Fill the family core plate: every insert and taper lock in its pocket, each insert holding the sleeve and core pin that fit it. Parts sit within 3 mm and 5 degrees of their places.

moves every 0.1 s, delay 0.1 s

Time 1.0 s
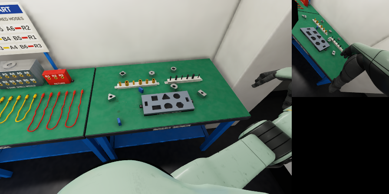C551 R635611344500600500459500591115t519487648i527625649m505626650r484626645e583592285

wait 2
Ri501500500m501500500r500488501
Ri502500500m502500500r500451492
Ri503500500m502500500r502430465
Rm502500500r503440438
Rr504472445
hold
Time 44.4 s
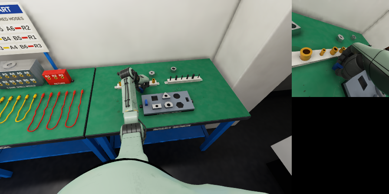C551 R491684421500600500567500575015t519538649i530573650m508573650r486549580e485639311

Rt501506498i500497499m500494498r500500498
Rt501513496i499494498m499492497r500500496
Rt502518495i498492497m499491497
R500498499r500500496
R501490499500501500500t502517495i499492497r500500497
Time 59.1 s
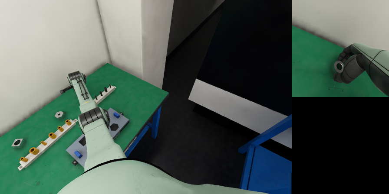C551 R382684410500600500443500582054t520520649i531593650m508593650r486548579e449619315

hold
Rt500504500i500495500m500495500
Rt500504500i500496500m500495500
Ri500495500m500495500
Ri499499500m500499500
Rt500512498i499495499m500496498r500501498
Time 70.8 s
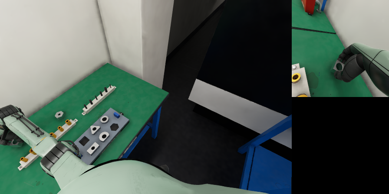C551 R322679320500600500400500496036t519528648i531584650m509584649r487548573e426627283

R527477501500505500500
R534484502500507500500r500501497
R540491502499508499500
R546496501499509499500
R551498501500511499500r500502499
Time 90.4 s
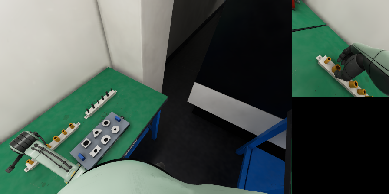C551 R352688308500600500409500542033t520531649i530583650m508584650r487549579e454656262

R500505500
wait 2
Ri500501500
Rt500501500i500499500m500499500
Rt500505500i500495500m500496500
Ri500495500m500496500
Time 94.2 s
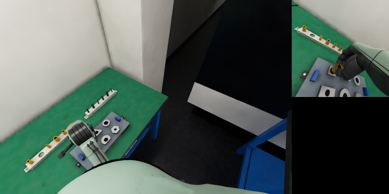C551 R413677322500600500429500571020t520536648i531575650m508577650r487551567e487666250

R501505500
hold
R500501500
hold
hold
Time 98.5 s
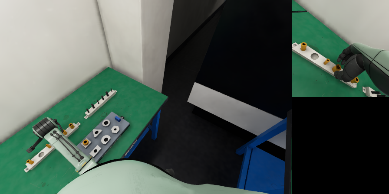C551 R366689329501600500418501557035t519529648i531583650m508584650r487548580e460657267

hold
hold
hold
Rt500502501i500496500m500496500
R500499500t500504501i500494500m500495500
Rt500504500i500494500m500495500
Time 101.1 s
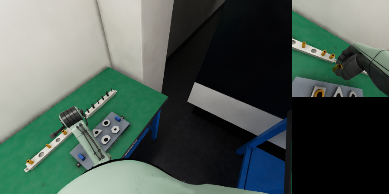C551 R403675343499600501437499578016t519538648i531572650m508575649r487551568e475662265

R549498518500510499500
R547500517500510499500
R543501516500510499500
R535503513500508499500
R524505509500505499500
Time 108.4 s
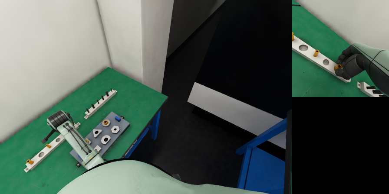C551 R374691340500600500418500557016t519538649i530574650m508573650r487548580e463657271

Rt500499500i500495500m500500499
Rt500504499i500499500m500497499
Rt501510497i499497498m499494498r500500497
R500499500t501513496i499497498r500500496
R500492500t501511497
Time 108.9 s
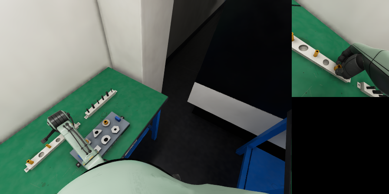C551 R374691340500600500418500557012t519539649i531571650m508571650r487548579e463657271

R501484500t501511497i499495498m500494497r500500496
R508478500500502500500i499494498
R518476500500504500500r500500497
R532479499500506500500t500512497m500494498r500501497
R544483498500508500500t501514496i499493498m500493497r500501497
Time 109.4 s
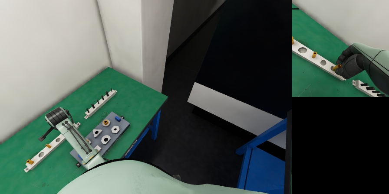C551 R377684340500600500419500559010t520541648i530571650m508570650r487548574e464657271

R550488498500510499500t501515495r500501497
R551493499499510499500i499492498m499492497r500501497
R551496499499510499500
R551496499500510499500t500514496r500501498
R548497499500509499500
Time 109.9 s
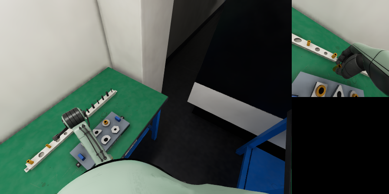C551 R404676339499600500432499573010t520542648i531571650m508570650r487550569e477663263

R542500499499508499500
R531503499499506499500
R519504500500504499500
R509503500500502499500
hold
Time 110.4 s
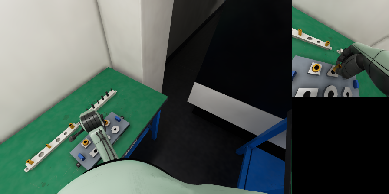C551 R424676338499600500442500581009t520541648i531571650m508569650r487551567e485665256

hold
hold
R501503499501500500500
R501507499501500501500
R501508499
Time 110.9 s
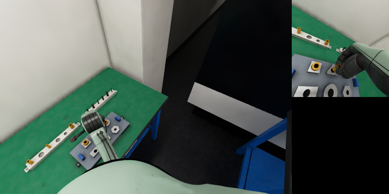C551 R425678338500600501442499582009t520541648i531571650m508569650r487551567e486665255

R501506500501500501500
hold
hold
R500500500
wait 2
R500500500
R500502500
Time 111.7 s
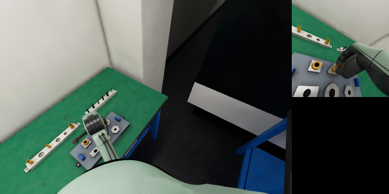C551 R425680338499600502442498582009t520541648i531571650m508569650r487551567e488666252

R500503500
R500503500
R500503500
R500504500
R500507500
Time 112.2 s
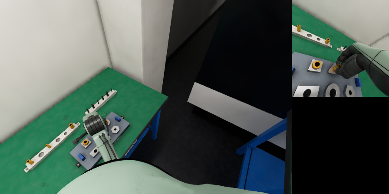C551 R425682338499600502442498582009t520541648i531571650m508569650r487551567e488666252

R500510500
R500511499i498492497m500493497r500501500
R500510500
R500507500
R500504500
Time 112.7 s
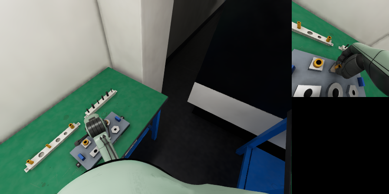C551 R425687338499600502442498582010t520541649i531570650m508569650r487551567e490666250

hold
hold
R500500500t500511497i499494498m500495498
R500501500t500504499i500498499m500498499
Rt500499500i500501500m500501500
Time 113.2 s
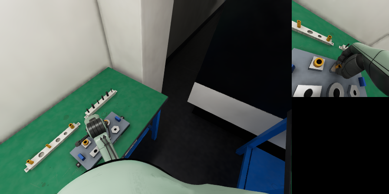C551 R425688338499600502442498582010t519541649i531570650m508570650r487552567e490666249

hold
Rt500499500i500501500m500501500
R500498500i500501500
R500491500t500498500i500503500m500504500
R498484501t500493500i499507500m500509500r500499503
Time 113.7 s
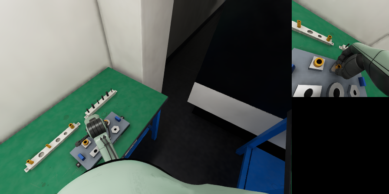C551 R425687338499600502442498582014t519538649i531573650m508572650r487552567e490666249

R488484503500499500500t500491500i500509500m500511500r500499506
R476489506499497500500t500494500m500507500r500499506
R463494511499496499500i500503500r500499507
R453499514500495499500r500499506
R448501515500494500500r500498505
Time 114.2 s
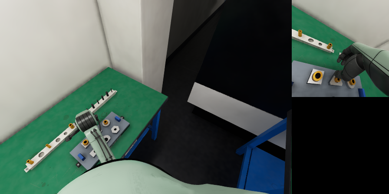C551 R412681342500600501439499579032t519530649i531582650m508582650r487550576e483665258

R448503514500494500500
R451504513500494500500
R455505512500495501500
R465506510500496501500
R477507507
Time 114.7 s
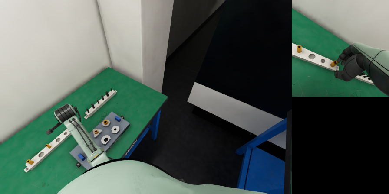C551 R386684349501600500431501572032t519530649i531582650m508582650r487548579e466658272

R489510503
R497513501
R501514500
R501511500
hold
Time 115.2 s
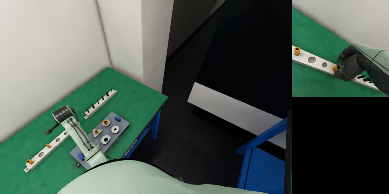C551 R381690350500600500430500571032t519530649i531582650m508582650r487548579e463656274

R500502500500499500500
hold
hold
Rt500503500i500498500m500498500
Rt500506500i500495500m500495500
R500499500m500495500
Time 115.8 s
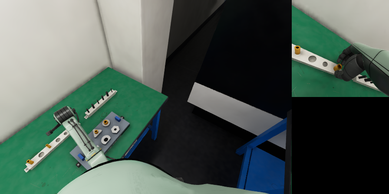C551 R381691350500600500429500571030t519532649i531581650m508581650r487548579e464657273

Rt500505500i500495500m500494500
Rt500505500i500495500m500494500
Rt500505500i500495500m500494500
Rt500500499i500495500m500494500
Rt500503499i500499500m500498499
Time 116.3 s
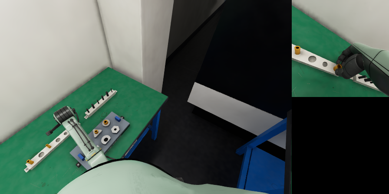C551 R381691350500600500429500571016t519538649i531573650m508573651r487548579e464657273

Rt501510497i499497498m500496497r500500498
Rt502517496i499495498m500495497r500500496
R500499499t502517495i499494498m500493497
R500492500i499493498r500500496
R501483500t501514496r500500497
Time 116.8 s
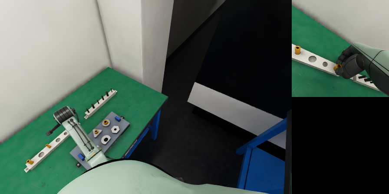C551 R381690350501600500429501571013t520540648i531573650m508573650r487548576e464657273

R508475497r500500497
R517470494r500501497
R530473489
R541481483r500501497
R548490481
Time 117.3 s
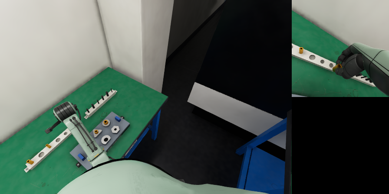C551 R391677346500600501429500571013t520540649i531573650m508573650r487549571e467658272

R550496481r500501497
R550499480
R550499480
R550499481r500502499
R549500481
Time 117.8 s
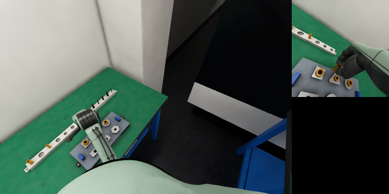C551 R419675336499600501429499571013t520540649i531573650m508573650r487550568e482664259

R546502481
R541503483
R531505488
R519506493
R509504497
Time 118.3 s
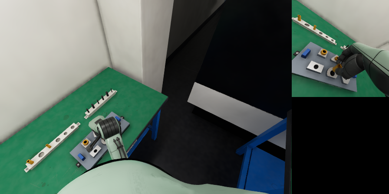C551 R440676328500600500429499571013t520540649i531573650m508573650r487552567e493666245

hold
hold
R500500500
hold
R501503500500500501500
R501507500
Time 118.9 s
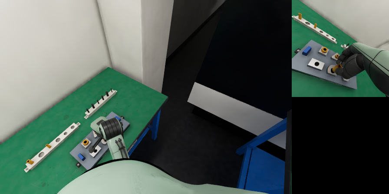C551 R441677327500600500429500571013t520540649i531573650m508573650r487552567e494667243

R502507499501501501500
R501506499
hold
hold
hold
